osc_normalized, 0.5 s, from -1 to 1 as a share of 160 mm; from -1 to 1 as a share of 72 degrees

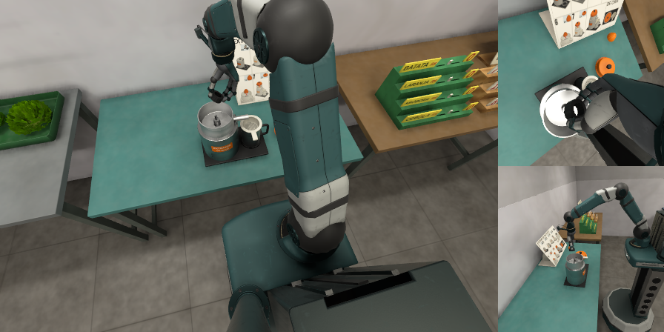R 569 126 298, -21 57 -79, 19 -77 -61, 36, tips 16 20 124, 22 72 125, 4 71 125. Base. Head -14 63. Camera 2 158 848, 44 -11 -89, -25 -97 0

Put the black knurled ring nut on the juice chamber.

[-0.050, 0.053, -0.025, 0.005, -0.169, 0.419, 0.55, 0.000, 0.000, 0.000, 0.000, 0.000, 0.000, 0.000, 0.000, 0.000, 0.000, 0.000, 0.000, 0.000, 0.000]
